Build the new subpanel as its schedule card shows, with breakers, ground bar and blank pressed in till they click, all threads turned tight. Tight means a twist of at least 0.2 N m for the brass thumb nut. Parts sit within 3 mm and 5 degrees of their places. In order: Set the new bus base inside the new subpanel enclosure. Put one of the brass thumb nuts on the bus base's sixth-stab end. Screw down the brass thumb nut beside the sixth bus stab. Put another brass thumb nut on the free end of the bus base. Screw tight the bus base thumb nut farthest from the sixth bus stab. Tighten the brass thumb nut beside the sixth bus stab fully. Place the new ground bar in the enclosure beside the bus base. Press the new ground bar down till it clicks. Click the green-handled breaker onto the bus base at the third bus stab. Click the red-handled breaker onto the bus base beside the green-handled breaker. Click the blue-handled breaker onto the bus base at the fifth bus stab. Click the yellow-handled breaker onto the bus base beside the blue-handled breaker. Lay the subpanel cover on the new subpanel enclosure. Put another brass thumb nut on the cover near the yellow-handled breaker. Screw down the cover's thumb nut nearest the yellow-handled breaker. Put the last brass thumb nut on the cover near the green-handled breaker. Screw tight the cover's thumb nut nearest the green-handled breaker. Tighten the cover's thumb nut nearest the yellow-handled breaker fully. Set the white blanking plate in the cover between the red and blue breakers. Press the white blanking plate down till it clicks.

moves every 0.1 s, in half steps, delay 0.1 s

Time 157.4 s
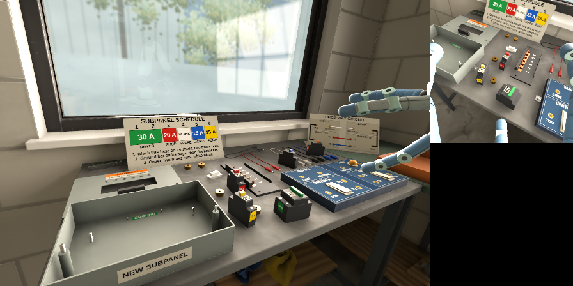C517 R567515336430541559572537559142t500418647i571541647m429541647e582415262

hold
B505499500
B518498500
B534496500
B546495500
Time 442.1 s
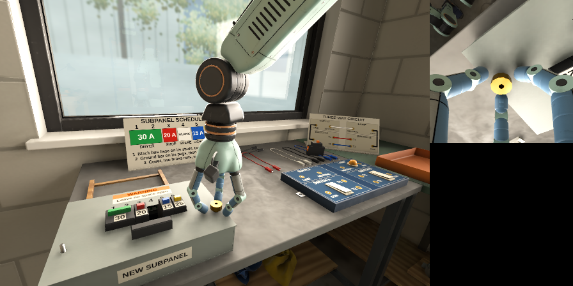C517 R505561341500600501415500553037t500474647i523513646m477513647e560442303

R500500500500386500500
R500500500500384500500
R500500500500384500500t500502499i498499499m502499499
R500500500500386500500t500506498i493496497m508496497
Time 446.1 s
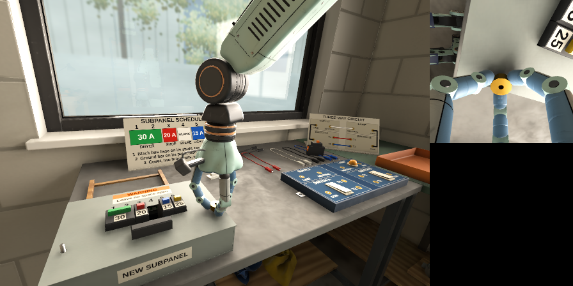C517 R505562341500600501474499597019t500482645i515508645m484507645e560443303

R501498503500530500500i477490486
R499498502500530500500m523488485
R499498502500530500500t500518490
R499498502500530500500
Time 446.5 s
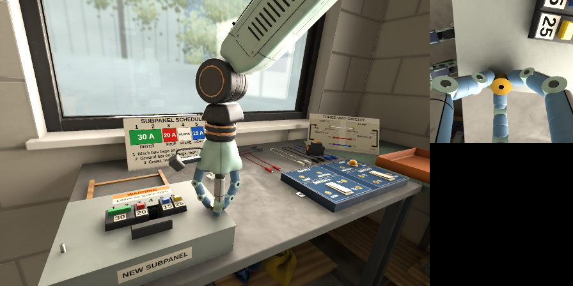C517 R505562341500600500497500600019t500482645i515508645m485507645e560443303

R499498502500530500500
R499498502500530500500
R501498503502532501500
R501498503502530501500
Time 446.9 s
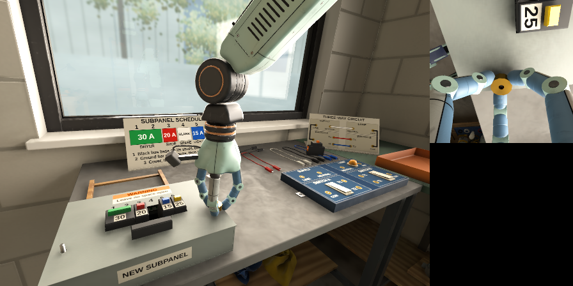C517 R505562341500600500520500598018t500482645i515508644m485507645e559443303

R499498502500528500500
R499498502500518500500i477489486m524489485
hold
hold
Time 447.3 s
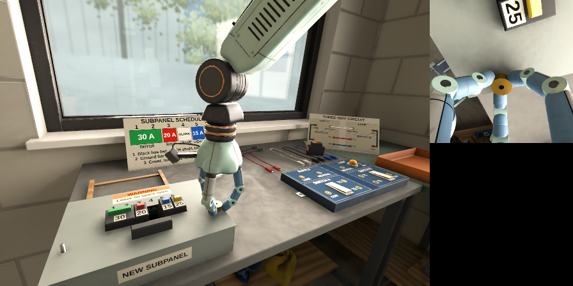C517 R505562341500600500536500593018t500482645i515508645m485507645e560443303

R501498503500512500500
R501498503500524500500
R499498502500528500500
R499498502500530500500
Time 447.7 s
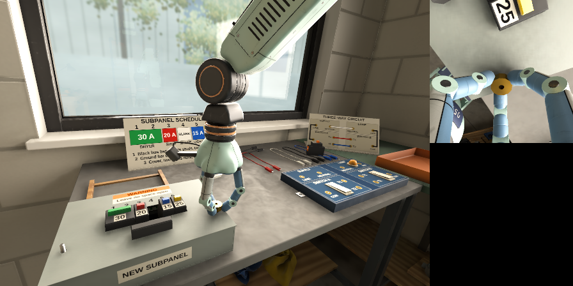C517 R505562341500600500547500588018t500482645i515508645m485507645e560443303

R501498503500532500500
R501498503500530500500
R501498503500530500500
R501498503500530500500
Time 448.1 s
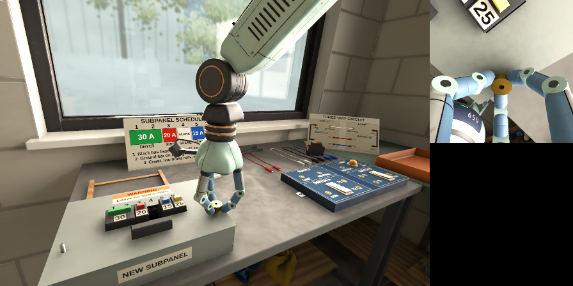C517 R505562341500600500566500575018t500482645i515508645m485507645e560443303

R501498503500530500500
R501498503500530500500
R501498503502530501500t500517491i477488486m524490485
R501498503502528501500
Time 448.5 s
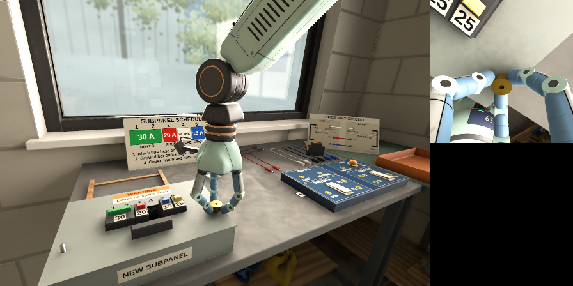C517 R505562341500600500582500558018t500482645i515507645m485508645e560443303

R501498503500518500500
Ri476492486m523486485
hold
hold
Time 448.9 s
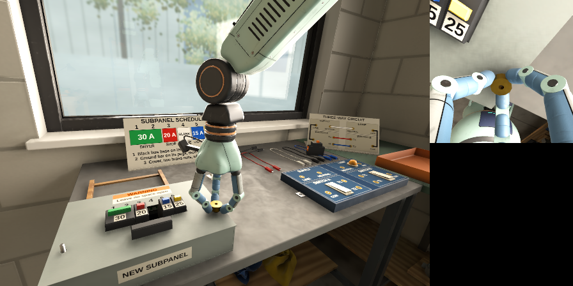C517 R505562341500600500588500548018t500482645i516505645m486510645e560443303

R499498502500512500500
R499498502500526500500i475494486m522485485
R501498503500530500500
R501498503500530500500i474495485m521483484
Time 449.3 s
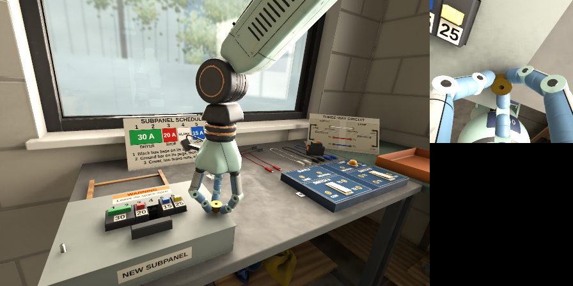C517 R504562341500600500593500537018t500483645i516505645m487511645e560443303

R501498503500532500500
R502498501500532500500i474497485m520481484
R502498501500530500500i473499486m519479485
R502498501500528500500
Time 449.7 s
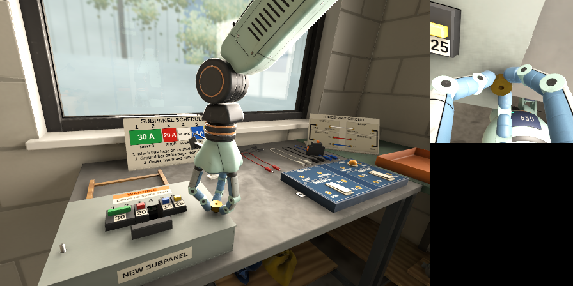C517 R504562341500600500599500515018t500483645i517502644m488513645e560443303

R502498501501518498500i472502486m517477485
Rm517476484
R502498501500502500500i472503486m517475484
hold
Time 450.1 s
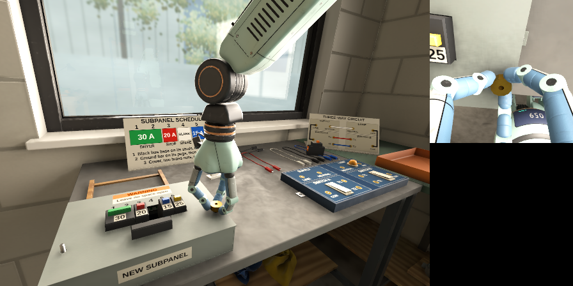C517 R504562341500600500600500505018t500483645i516502644m488513645e559443303

Rt501516492i471504486m516474484
hold
R500498500500500500500t501512494i477501489m515481487
R500498500500484500500t500504498i493500497m505493497
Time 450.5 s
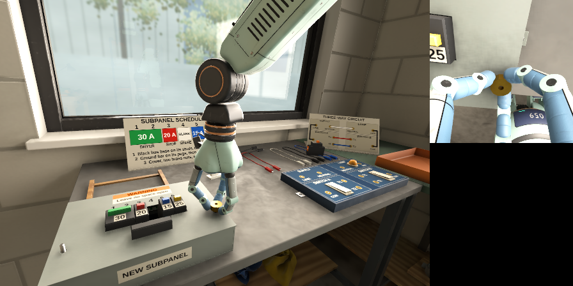C517 R505562341500600500600500505018t500483645i516503644m487512645e559443303

R500498500502468501500t500499500i501500500m500501500
R500498500502476501500t500497500i503501500m498502500
R500498500500490500500t500495500i504502500m497503500
R500500500t500490501i508508501m491503500
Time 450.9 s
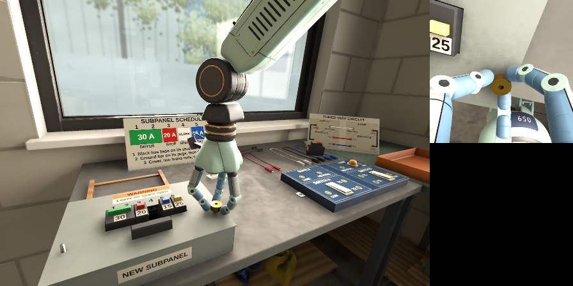C517 R505561341500600501598500521023t500480645i519504644m485514646e560442303

Rt500492502i506509502m491501501
Rt500495501
R500496500i502504501
R500480500
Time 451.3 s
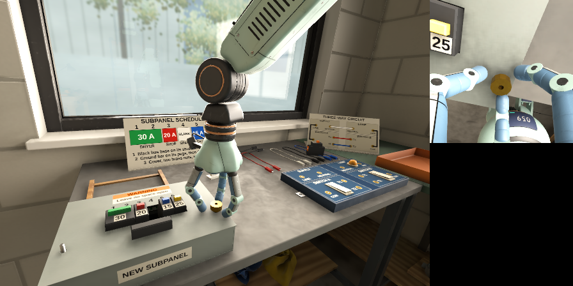C517 R505561341500600500598500522040t500472646i524512646m476515647e560443303

R500464500i500502500
R502456501
R503458499
R500472500m499499500
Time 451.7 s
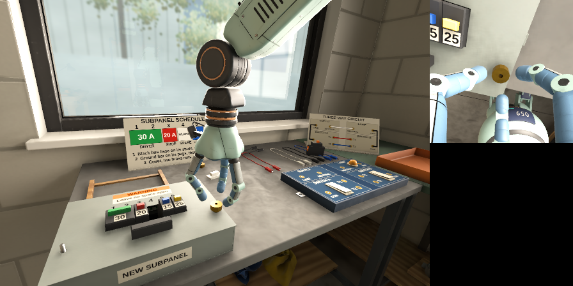C517 R505554341500600500598500521041t500471646i525514646m476515647e563441300

hold
Rm499500500
hold
R500502504502498501500m501499500
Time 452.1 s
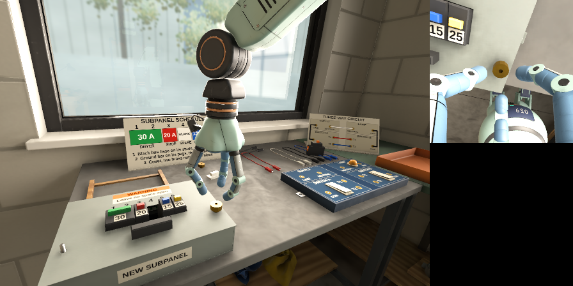C517 R505551341500600500598500521041t500471646i525514646m475514647e565441299

R497502527506480505500t500503499i495497499m506497498
R493504554514460508500t500499500i501500500m501500500
R491506579520444509500t500500501i500500501
R490508592526436510500
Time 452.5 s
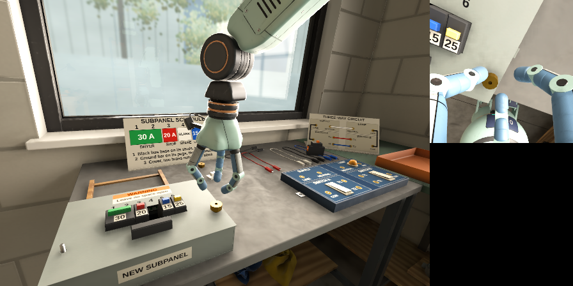C517 R503552349495600507591502541038t500472646i523513646m478513646e564441300

R490508596529432509500
R489508598529430504500m499500500
R490508601527430499500
R488508604525430494500
